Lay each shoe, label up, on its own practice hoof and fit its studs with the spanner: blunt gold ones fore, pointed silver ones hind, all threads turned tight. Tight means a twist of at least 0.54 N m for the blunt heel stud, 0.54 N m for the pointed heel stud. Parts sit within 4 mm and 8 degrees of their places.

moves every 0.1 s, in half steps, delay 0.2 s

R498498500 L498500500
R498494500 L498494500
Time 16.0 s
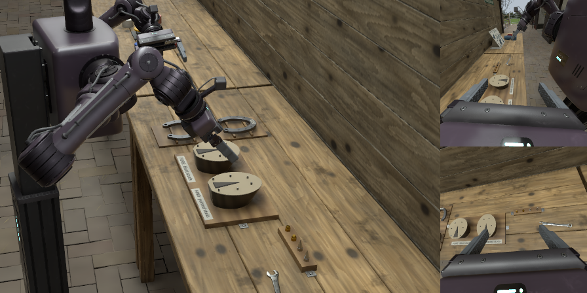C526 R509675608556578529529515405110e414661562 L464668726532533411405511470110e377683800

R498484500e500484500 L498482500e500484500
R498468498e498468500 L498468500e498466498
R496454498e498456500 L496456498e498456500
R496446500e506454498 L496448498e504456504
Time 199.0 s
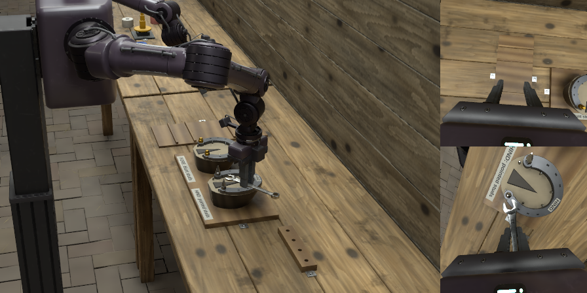C526 R523723645500600500563500577013e496617586 L490712784541590510525499403044e395628805

R500502584500474500500e526498582
R497514564500474500500
R493526543500476498500
R491534519502486498500
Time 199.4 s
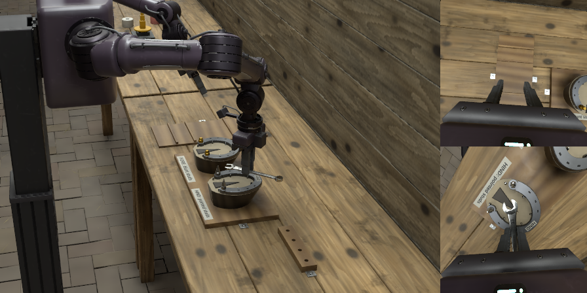C526 R524723663499600499546501589013e503617602 L491713785541591510525499403044e395628805

R492534503
R494526498
R496514498500500500500
hold
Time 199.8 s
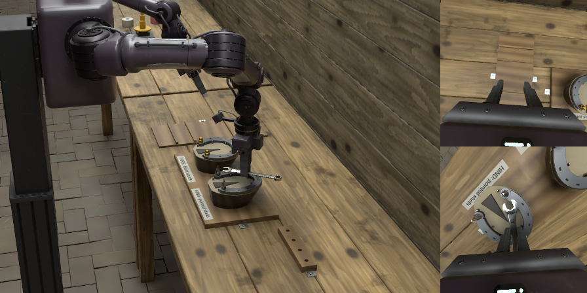C526 R522730669500600500535500593013e504620609 L490712785541591510525499403044e395628805

hold
hold
hold
hold
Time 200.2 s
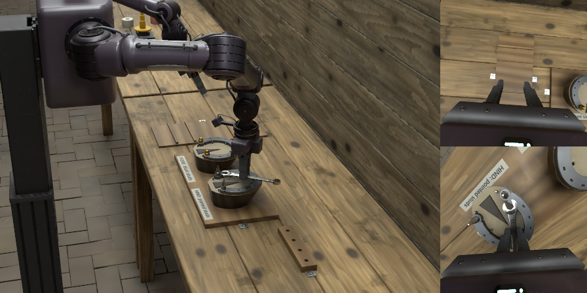C526 R522732670500600499535500594013e505621610 L490713785541591510525499403044e395628805

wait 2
R492500497
R488500497
R486500497
R486498497502498502500
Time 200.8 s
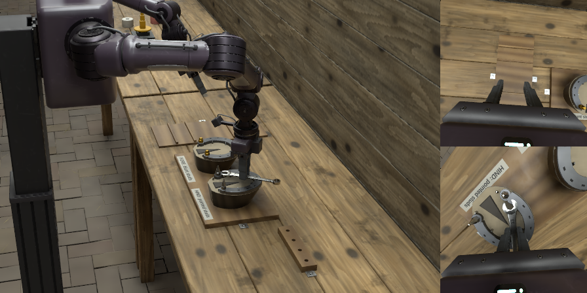C526 R521732669500600499535500593013e505621609 L490713785541591510525499403044e395628805

R486498499
R486498497500500500500
R488500497
R490500499
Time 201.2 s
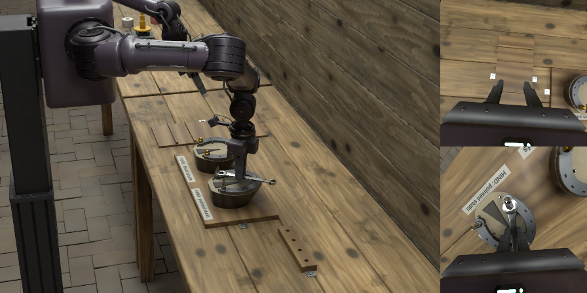C526 R519732670499600500535500594013e504621608 L490713785541591510525499403044e395628805

R490500499
hold
hold
hold
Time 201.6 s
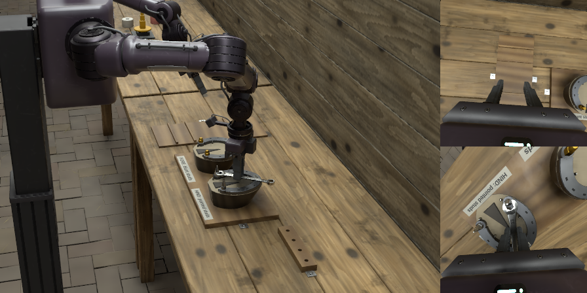C526 R518732670500600500535500594013e504621608 L491713785541591510525499403044e395628805

R491498493500510502500
R489498489500520502500
R487498485500530502500
R485498483500536502500
R483498483500538502500
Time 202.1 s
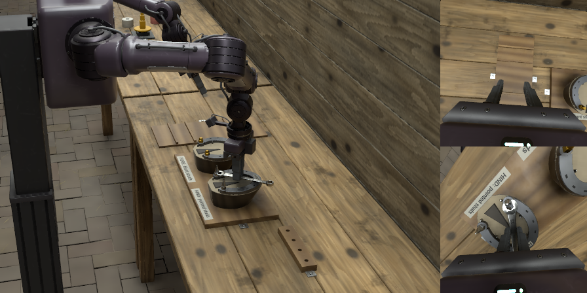C526 R517732669500600500539500592013e504622607 L490713785541591510525499403044e395628805

R481500483500538502500
R479500484500538502500
R477500484500536502500
R477500486500532504500
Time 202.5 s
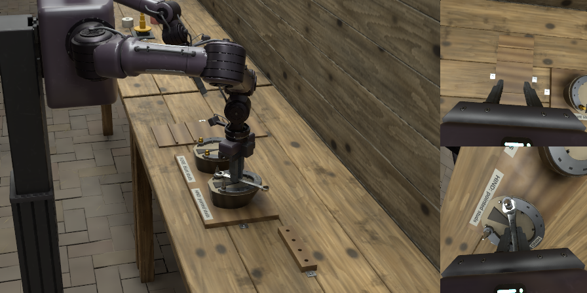C526 R516732665501600500563500578014e503623603 L491713785541591510525499403044e395628805

R479500489500526504500
R481500491498516504500
hold
hold
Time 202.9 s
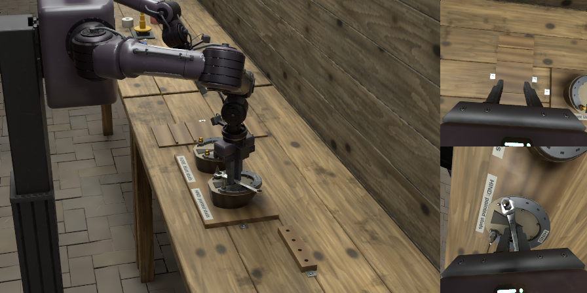C526 R515732664502600501577498563015e503625600 L491713785541591510525499403044e395628805

hold
hold
R486500497498488504500
R490500503498474504500
R492500505500476504500
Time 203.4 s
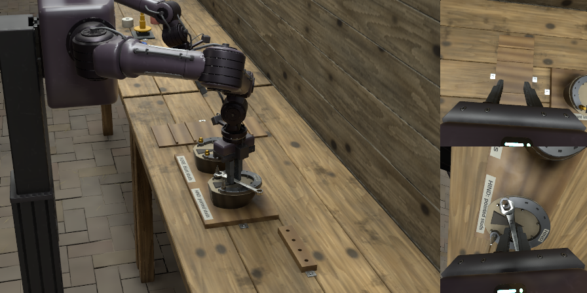C526 R515732664502600500578498562015e503625600 L491713785541591510525499403044e394627805

R494500504500482504500
hold
hold
R506500496
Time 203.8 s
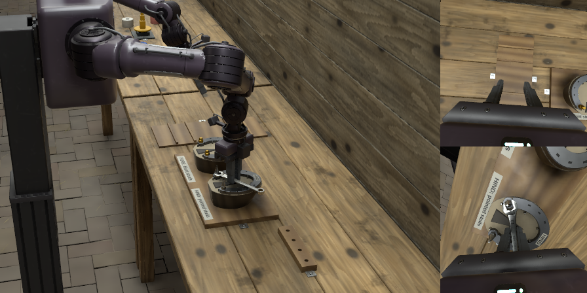C526 R514732665500600500567500575014e503624602 L490712784541590510525499403044e395628805

R512500493
R515498491
R519496489
R519490489500498500500
